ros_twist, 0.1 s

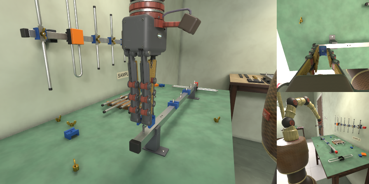R 535 389 125, 0 0 -100, -11 -99 0, 25. Base. Camera 428 668 246, 39 -88 -26, -92 -40 0

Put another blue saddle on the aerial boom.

twist: {linear: {x: 0.014, y: -0.001, z: -0.009}, angular: {x: 0.00, y: 0.00, z: 0.00}}
gripper: {position: 0.021}
cmd_vel: {linear: {x: 0.000, y: 0.000}, angular: {z: 0.00}}
